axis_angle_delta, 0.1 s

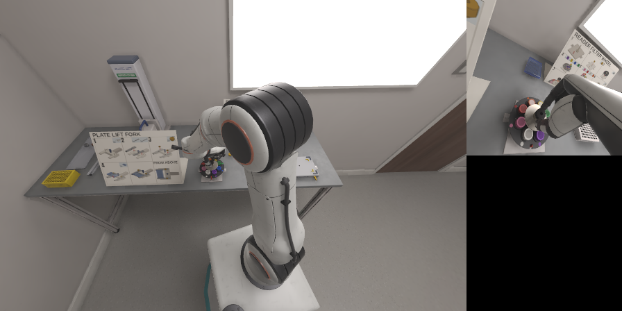R 566 81 90, 0 -1 -100, 80 -60 1, 12, tips 20 43 177, 22 89 178, 10 63 99, -14 59 88, -30 57 79. Base. Camera 15 133 767, 62 -20 -76, -31 -95 0

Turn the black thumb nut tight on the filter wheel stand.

position: 0.1 0.1 0.0; rotation: 0.82 -0.54 -0.17 0.1; gripper: 1.7; thumb: 0.0 -0.4 0.0; index: 0.2 0.4 0.0; middle: 0.0 0.0 -0.1; ring: 0.0 0.0 0.0; little: 0.0 0.0 0.0
base: 0.0 0.0 0.0
